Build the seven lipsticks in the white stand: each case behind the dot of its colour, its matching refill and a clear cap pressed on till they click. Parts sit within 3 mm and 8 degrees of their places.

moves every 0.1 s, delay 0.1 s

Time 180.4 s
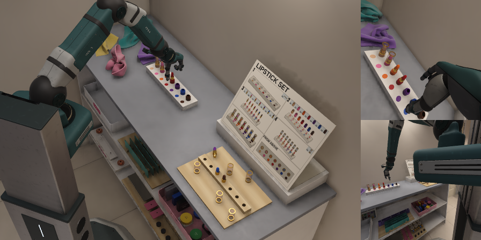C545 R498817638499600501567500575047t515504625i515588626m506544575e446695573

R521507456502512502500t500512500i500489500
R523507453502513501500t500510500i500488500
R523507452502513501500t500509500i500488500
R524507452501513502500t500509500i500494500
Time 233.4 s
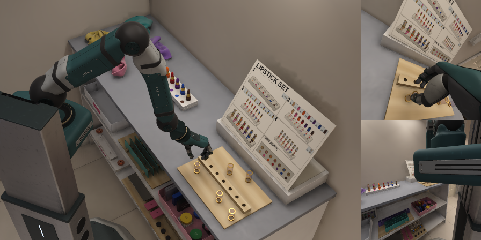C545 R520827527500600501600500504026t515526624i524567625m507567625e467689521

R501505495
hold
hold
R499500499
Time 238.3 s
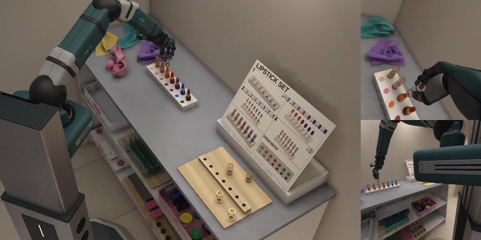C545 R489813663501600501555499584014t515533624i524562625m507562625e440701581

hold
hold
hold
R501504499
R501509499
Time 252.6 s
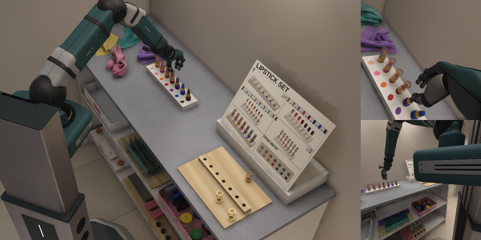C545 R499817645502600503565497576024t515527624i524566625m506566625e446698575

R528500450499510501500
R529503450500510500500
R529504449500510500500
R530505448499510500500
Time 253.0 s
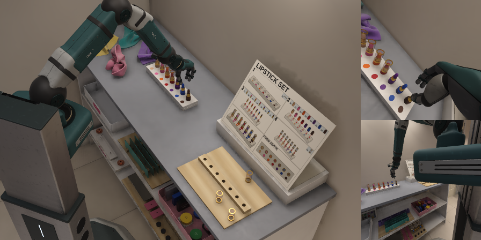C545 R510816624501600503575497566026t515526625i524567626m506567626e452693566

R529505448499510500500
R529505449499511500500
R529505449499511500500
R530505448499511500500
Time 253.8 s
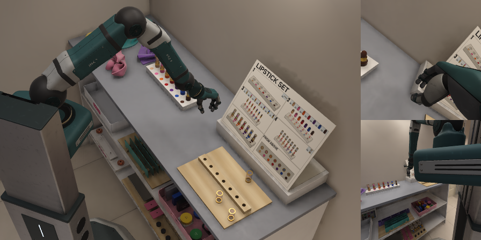C545 R532820585501600501591498542026t515526625i524567626m506567626e464694547

R529505448499510500500
R528504448499510500500
R528504448500510500500
R529504448500510500500
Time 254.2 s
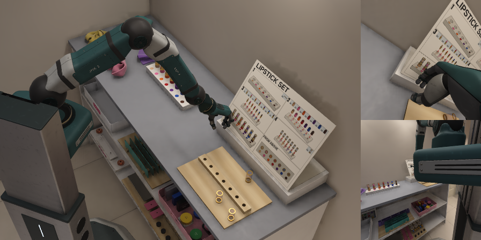C545 R544822561501600501597499526026t515526625i524567626m506567626e470697537

R528505448500510500500
R528505448500510500500
R528505449499509500500
R528504449499509500500
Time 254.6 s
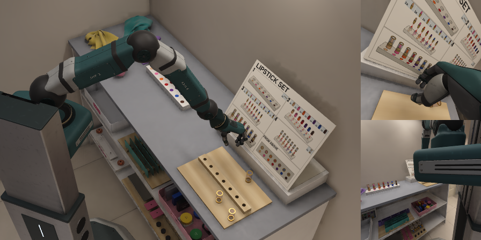C545 R556824540500600501599500511026t515526625i524567626m506567626e474702526

R527504450500508500500
R523505456500507500500
R518505466500505499500
R511505479500503499500
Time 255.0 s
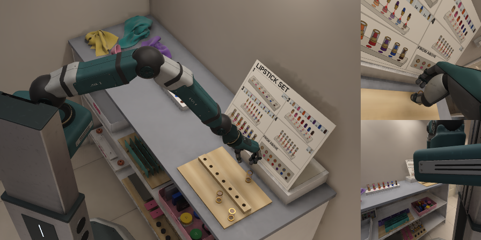C545 R566826522500600500600500500026t515526625i524567626m506567626e478709517

R505505489
R501504495
R500502498500500500500
R500501500
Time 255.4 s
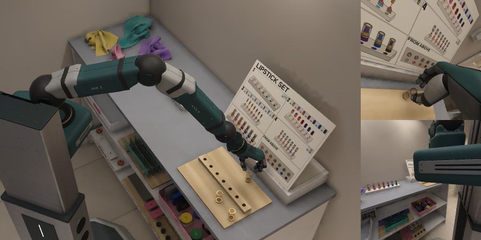C545 R570828515500600500600500496026t515526625i524567626m506567626e479712514

hold
hold
hold
R500505500
R500510500
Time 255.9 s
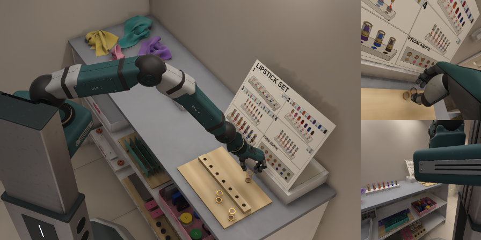C545 R570829515500600500600500496026t515526625i524567626m506567626e479713514

R500513500
R500511500
R500508500
R500505500
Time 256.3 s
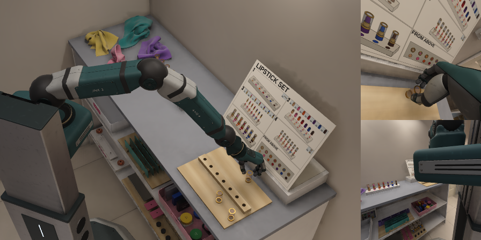C545 R570834515500600500600500496026t515526625i524567626m506567626e480716514

hold
hold
hold
Rt500507500i500494500m500494500
hold
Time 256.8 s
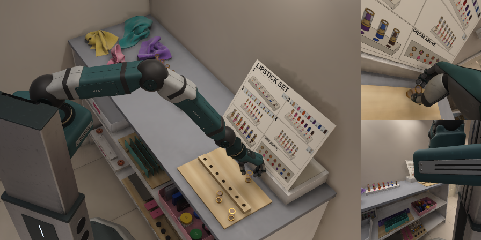C545 R570834515500600500600500496025t515526625i524567626m506567626e481717514

Rt500506500i500494500m500494500
Rt500501499i500496499m500499499
Rt500510497i499496499m500496498
Rt501518494i499493497m500492496
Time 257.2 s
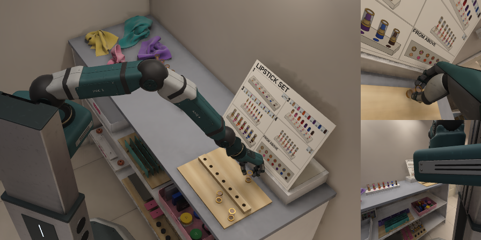C545 R570834515500600500600500496017t515529625i524561626m506563626e481717514

Rt502521493i499492497m500491496
Rt501516495i499493498m500492497
R499497501
R498493504
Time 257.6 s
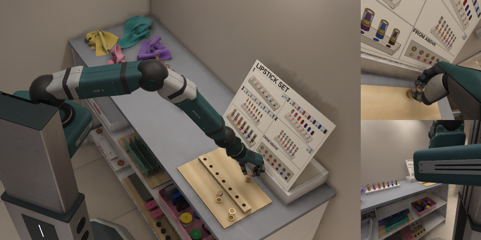C545 R570834515500600500600500496015t515532624i524561625m507562626e481717514

R494491512500498500500
R488490523500496500500
R481491534500494500500
R476490543500492500500
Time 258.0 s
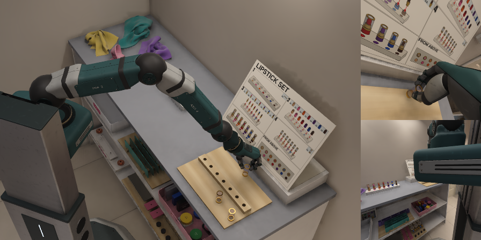C545 R566831521500600500600500500015t515532624i524561626m507562626e479713517

R473490548500491500500
R472490550500491500500t502518494i498492497m499490496
R473491551500491500500t502520494i498491497
R473491551500491500500t502521492i498490496m499489495
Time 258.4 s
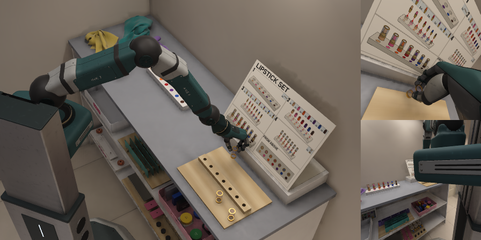C545 R555827541501600500599499513015t515532624i524561625m506562626e476704526

R472490552500490501500
R472489552500490501500t502519494i499492497m500490496
R472490551500490500500t502517495i499493498m500491496
R473490551500490500500t502519494i498492497m500490496
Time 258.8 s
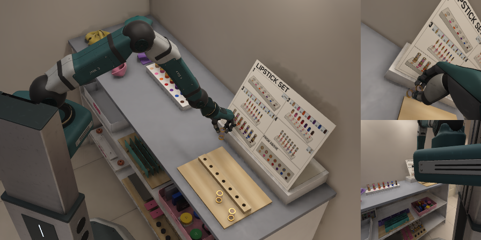C545 R546823559501600500597500525014t516532624i524560625m506562625e470698536

R472490552500490500500t501517494m500491496
R472491552500490500500t501519494m499490496
R472490552500489500500t501521493i499490497m499489496
R472490551500489500500t501519494i499491498m499490496
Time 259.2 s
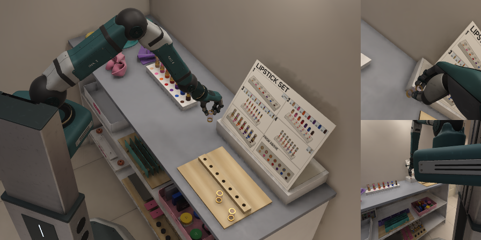C545 R533818583501600500591499541014t516532624i523561625m506562625e464693546

R471490551501489500500t501517494i499492497m500491496
R471490552501490500500t500514496i498493498m500492497
R471490552500490501500t500517494i498492497m500491496
R472490551500489500500t500516495i499493498
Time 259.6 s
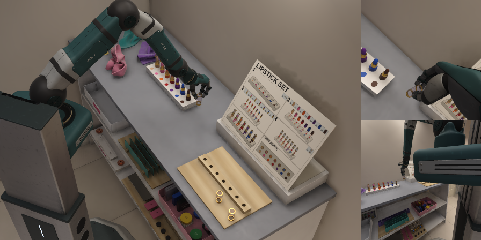C545 R522814603501600501584499555015t516532624i524561625m506562626e458691555

R472490551500489500500t500515496m500492497
R471490551501490500500t501516495
R471490551501490500500t501517494i498492497m500491496
R471492551501490500500t501518494
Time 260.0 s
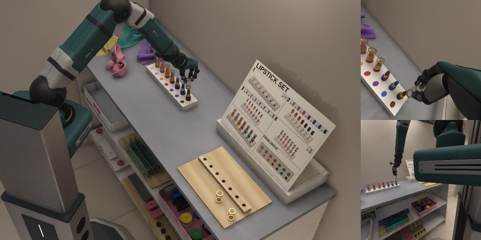C545 R511810624501600501574499567015t516532625i524561625m506562626e451690563

R474497546500491500500m500490496
R479504537500493500500t501516495i499493498m500491496
R486509523500496500500t500515495m500492496
R493510511
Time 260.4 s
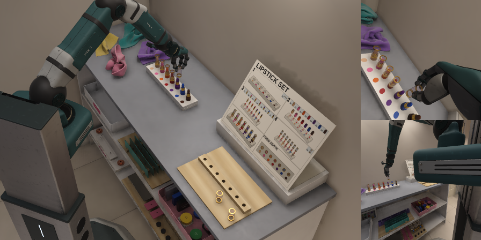C545 R502810642501600501565499576015t516532624i524561625m507562626e446693571

R498508503501500500500m499492497
R499504501
R499502500
hold
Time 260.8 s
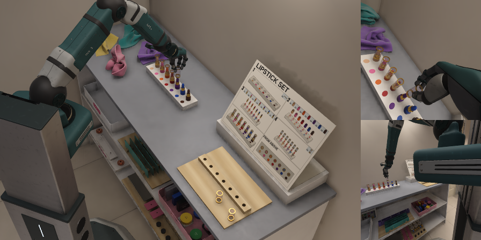C545 R501813643501600501565498576015t515532624i524561625m506563626e446695573

hold
hold
R500504500
R499509500
R499514500
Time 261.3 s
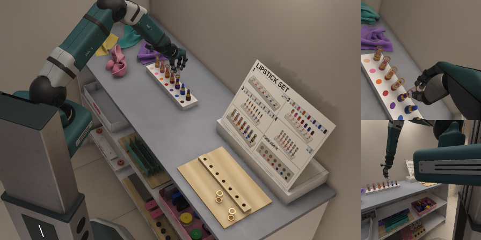C545 R501814643501600501565498576015t515532624i524561625m506563626e446696573

R500515500
R500514500
R500512500
R500511500
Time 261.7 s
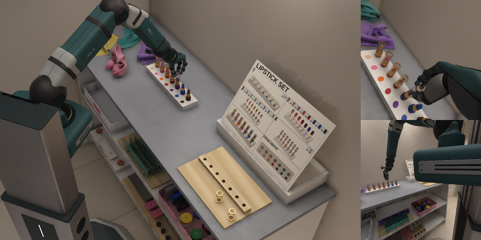C545 R501820643501600501565498576015t515532624i524561625m506563626e447700575

R500511500
R500510500
R500509500
R500508500
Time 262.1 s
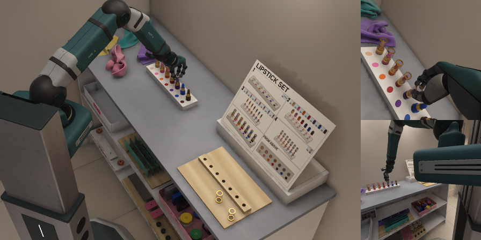C545 R501824643501600502565498576015t515532624i524561625m506563625e448703576

R499510499t502516495m500491496
R500507500t501515496
R499508499t502517494i498492497
Rt502519494m500490496
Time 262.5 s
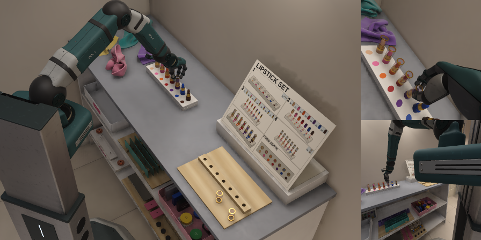C545 R501826643501600502565498576014t515532624i524560625m506562625e449705577

Rt502521493i498491497m500489496
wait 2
R500503499t500511497i499496499m500495498
R500500499t500499500i500499500m500499500
R500499500t500498500i500502500m500502500
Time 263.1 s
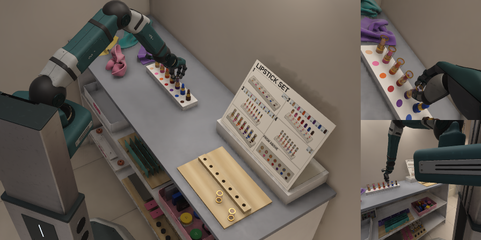C545 R501826643501600502565498576015t516532624i524560625m507562625e449705577

R499498500t500496500i500504500m500504500
R499492499i500504500m500504500
R501487496
R504485486500502500500i500502500
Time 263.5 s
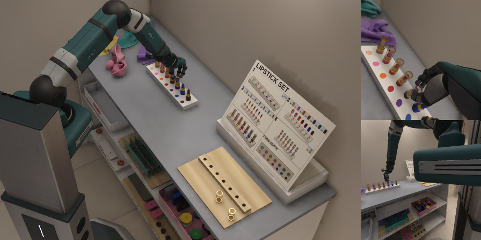C545 R500825643501600501565498576021t516528624i524563625m507565625e449703576

R508488473500504500500t500499500i500502500
R512493459500507500500
R514497450500508500500
R515501445499509501500i500501500
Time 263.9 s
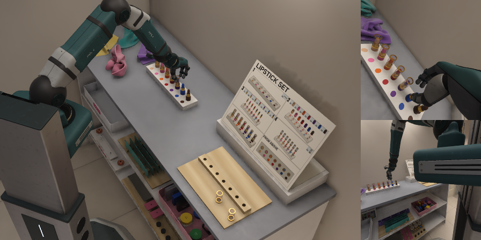C545 R503820633501600502569498572025t515527624i524566625m507567625e449697571

R516502445499510501500
R516503445499510500500
R516503444500510500500
R517503444500511500500
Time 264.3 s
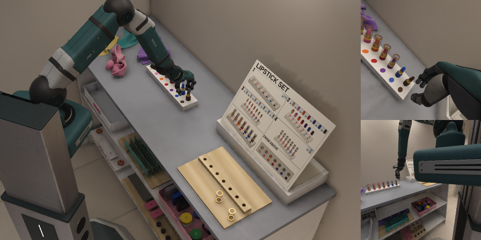C545 R509820610501600501579499562026t515526624i524567625m507567625e454692562

R517503444499511500500
R516503444499511500500
R516503444499511500500
R516503443499512500500
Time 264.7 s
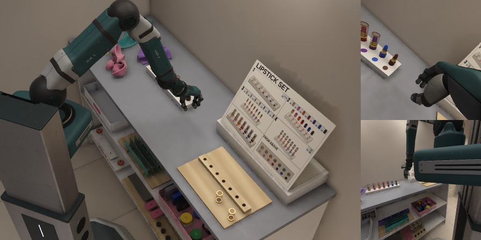C545 R515822587501600501587499549026t515526624i524567625m507567625e459689551

R516503443499512500500
R516503443500512500500
R516503443500512500500
R516503443500513500500
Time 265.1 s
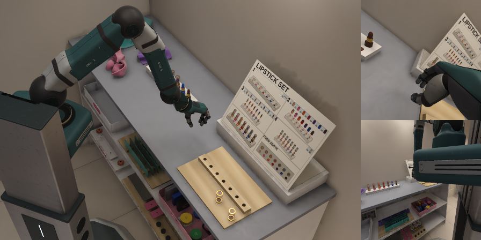C545 R520823567501600501594499535026t515526624i524567625m507567625e463689540

R516503443499512501500
R515503443499512501500
R515502443500512500500
R516502443500512499500
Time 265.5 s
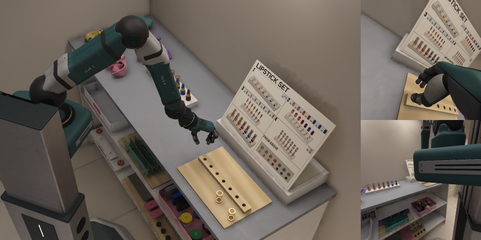C545 R527824542500600500599500515026t515526624i524567625m507567625e467690528

R516502443500512500500
R515503443499512500500
R515503443499511500500
R515503443499511500500
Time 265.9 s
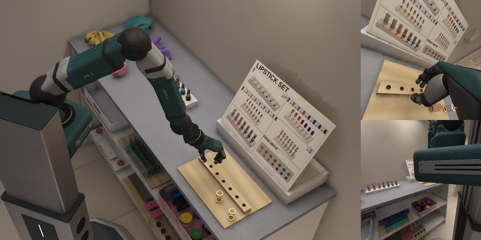C545 R533825519500600500600500498026t515526624i524567625m507567625e469692516

R514502445500511500500
R511503452500509500500
R509503462499507500500
R505505477
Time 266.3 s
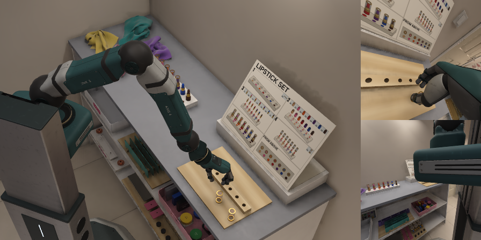C545 R539826497500600500598500483026t515526624i524567625m507567625e470695505

R502505488
R501504495500501500500
hold
R500501500
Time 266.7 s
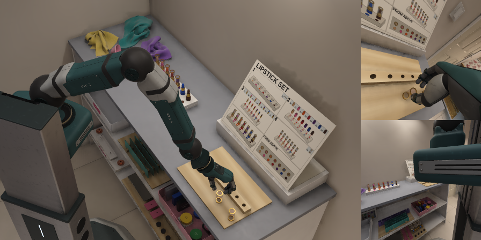C545 R540828491500600500598500479026t515526624i524567625m507567625e471698502

hold
hold
hold
R499506500
R499511500
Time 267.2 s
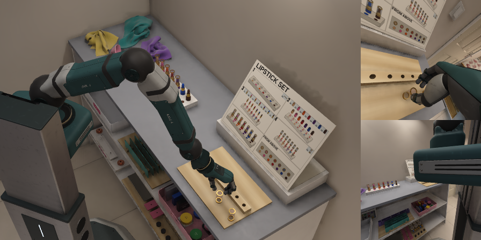C545 R540829491500600500598500479026t515526624i524567625m507567625e471698502

R500514500
R500513500
R499510500
R500505500
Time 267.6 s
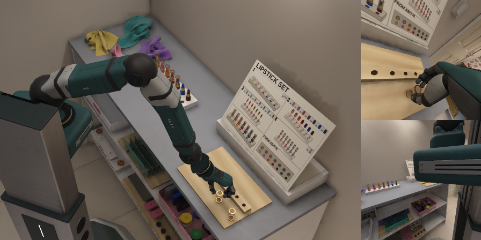C545 R540834491500600500598501479026t515526624i524567625m507567625e473702501

hold
R500501500
hold
hold
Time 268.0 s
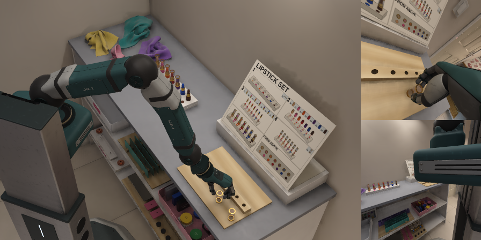C545 R540835491500600500598500479026t515526624i524567625m507567625e474703501

Rt500505500i500495500m500495500
hold
Rt500505500i500495500m500495500
Rt499500500i500495500
Ri500495500m499500500
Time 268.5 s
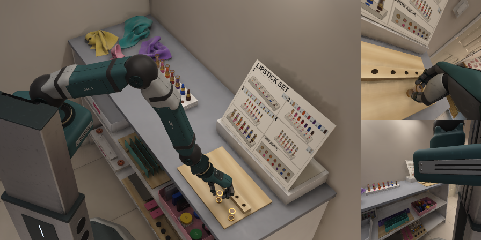C545 R540835491500600500598500479018t516530625i524563625m507563626e474703501

Rt500509498i499497499m500496499
Rt502518495i499496498m500493497
Rt502514496i499497498m500495498
R500499501t502514496i499494498m499494497
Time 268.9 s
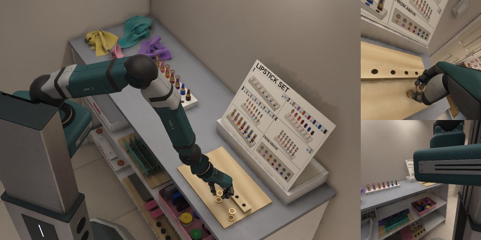C545 R540835491500600500598500479015t515531624i524561625m507562625e474703501

R500494503m499493497
R499489506500499500500i499493498
R495488517500496500500
R492489530500494500500
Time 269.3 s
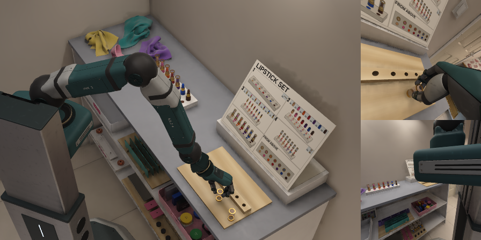C545 R540833492500600500598500479015t515532624i524562625m506562625e473701502

R490490543500492500500
R488491551500490499500
R486492555500489500500
R486492556500489500500t502516495i498492498m500492497
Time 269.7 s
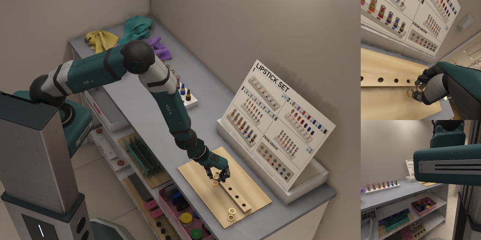C545 R536829508500600500600500491015t515532624i524562625m506562625e471696510

R487492557500488500500t502518494i498491497m500491496
R487493558500488500500t502520493i498490497m500490496
R487492558501488500500i498490496
R486492557501488500500
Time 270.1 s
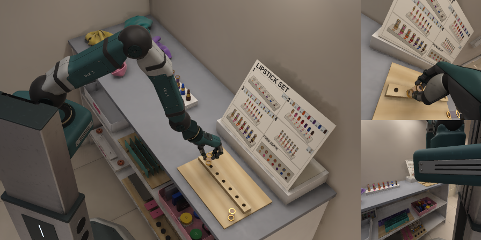C545 R531825531501600500600499508014t515532624i524561625m506561625e469691522

R486492557500488500500
R486493557500488500500
R486493558501488500500
R486492558501488500500
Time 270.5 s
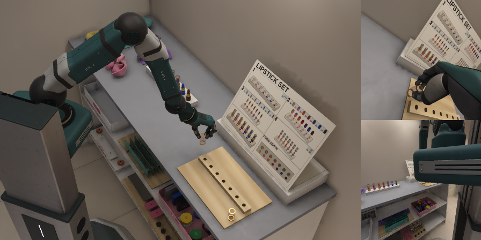C545 R526822551501600500597499523014t515532624i523561625m506561625e465689534

R485492558500488500500
R485492558500488500500
R486492557501489500500
R486492557501489500500
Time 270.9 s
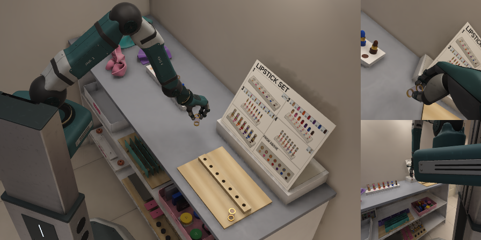C545 R520819577501600500591499542014t515532624i523561625m506561625e460687546

R485492557500489500500
R485492557500489500500
R485492557500489500500
R485492557501490500500
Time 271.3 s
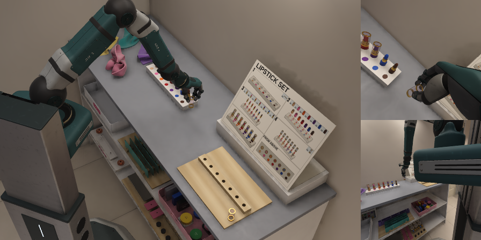C545 R515816600501600500583499556014t515532624i523561625m506561625e455688555

R485492557501491500500
R485493555501491500500
R487495547500492500500
R490497536500494500500
